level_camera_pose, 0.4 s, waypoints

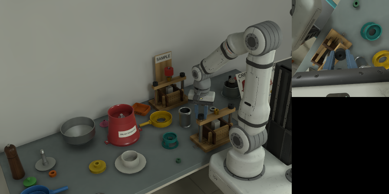R 198 894 1286, 1 100 0, -95 1 30, 27. Base. Camera 1065, -3 52 85, 100 6 0
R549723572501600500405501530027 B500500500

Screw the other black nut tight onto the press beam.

R549724572500600500408500539000
